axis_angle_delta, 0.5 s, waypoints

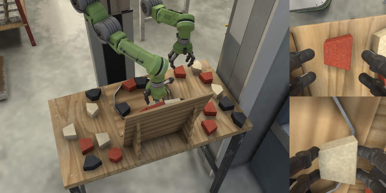R 593 33 85, 0 0 -100, 97 26 0, 47, tips 18 -31 146, 18 32 146, -18 31 146, -18 -31 146. L 377 254 84, 0 0 -100, 15 99 0, 64, tips 18 40 146, 18 -40 146, -18 -40 146, -18 40 146. Base. Camera 1368 -290 1161, -60 21 -77, 33 94 0

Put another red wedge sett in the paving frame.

right position: 0.0 -0.1 -0.5; rotation: -0.07 0.06 1.00 0.5; gripper: 3.2; thumb: 0.0 2.1 -0.7; index: 0.0 -3.0 -1.0; middle: 0.0 -3.0 -1.0; ring: 0.0 2.9 -1.0
left position: 0.1 0.0 -2.1; gripper: 6.4; thumb: 0.0 0.0 0.0; index: 0.0 -0.1 0.0; middle: 0.0 0.0 0.0; ring: 0.0 0.0 0.0
